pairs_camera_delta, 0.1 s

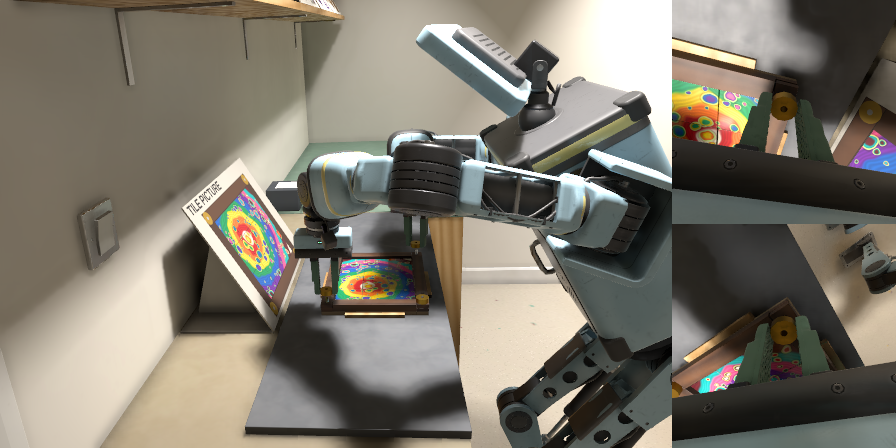R 193 41 1324, 5 94 33, 90 10 -43, 24. L -20 128 1110, 5 94 33, -100 3 8, 24. Base. Camera 558, -5 -94 -33

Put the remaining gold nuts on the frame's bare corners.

R: position x=+1 y=+6 z=+2 rotation rx=+0.0 ry=+0.0 rz=+0.1 grip=-24 | L: position x=+0 y=+5 z=+2 rotation rx=+0.0 ry=+0.0 rz=+0.1 grip=-24 | base forward=+0 left=+0 turn_left=+0.0
